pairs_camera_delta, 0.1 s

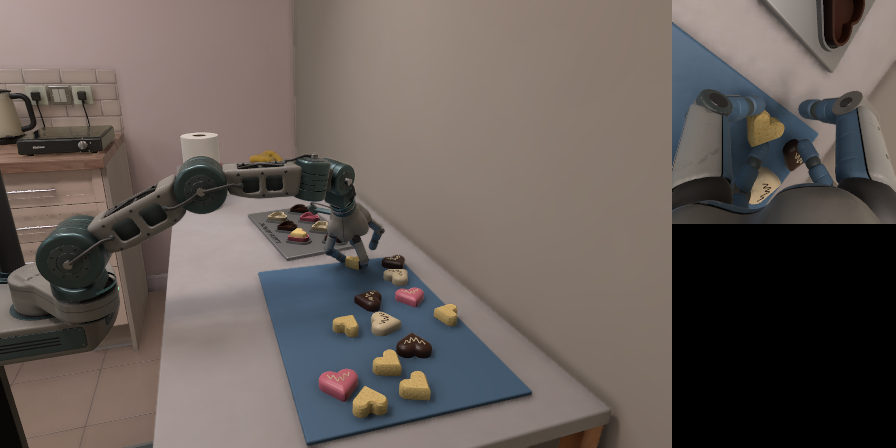R 58 69 1147, 24 66 71, 92 -38 4, 63, tips 0 -43 157, 37 0 156, 0 38 156, -41 0 157. Base. Camera 517, 1 -94 -35

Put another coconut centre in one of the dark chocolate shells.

position x=+0 y=+0 z=+0 grip=-17 thumb thumb_x=+0 thumb_y=+4 thumb_z=+0 index index_x=-2 index_y=+0 index_z=+0 middle middle_x=+0 middle_y=-2 middle_z=+0 ring ring_x=+5 ring_y=+0 ring_z=-1 | base forward=+0 left=+0 turn_left=+0.0
